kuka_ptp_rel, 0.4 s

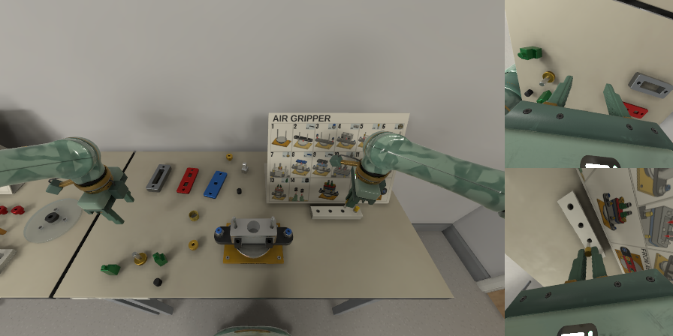R joints 64 54 -75 101 101 -100 1, 454 -294 87, 1 0 -100, 97 -26 1, 12. L joints 96 66 -115 107 104 -79 -25, 417 361 102, 1 0 -100, 100 0 1, 59. Torso joints 378. Base. Head 0 48. Camera 132 0 593, 67 0 -74, 0 -100 0

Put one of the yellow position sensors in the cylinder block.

R: PTP_REL {A1 9.68, A2 -2.12, A3 -2.82, A4 9.93, A5 10.12, A6 -9.40, A7 22.68}
R: GRIP(0.0)
L: PTP_REL {A1 0.00, A2 -0.06, A3 0.00, A4 -0.05, A5 0.03, A6 -0.01, A7 0.01}
